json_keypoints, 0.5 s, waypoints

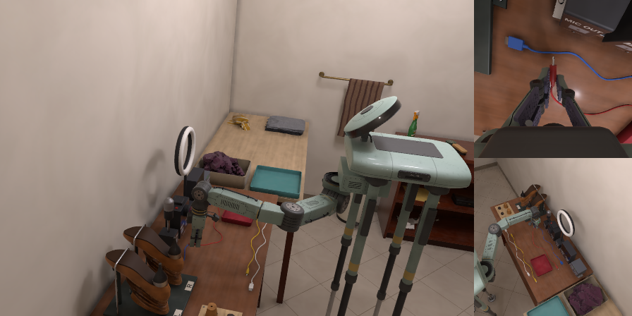R 799 301 868, 8 3 -100, 28 -96 0, 11. Base. Camera 466 1672 1921, 12 -90 -42, -98 -17 8
{"arm": {"points": [790.4, 297.6, 987.9, 795.1, 315.3, 868.3, 803.8, 286.0, 868.2]}, "base": [0.0, 0.0, 0.000]}

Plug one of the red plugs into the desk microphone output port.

{"arm": {"points": [822.9, 287.1, 975.9, 832.2, 297.3, 856.3, 832.3, 277.3, 856.2]}, "base": [0.0, 0.2, 0.000]}
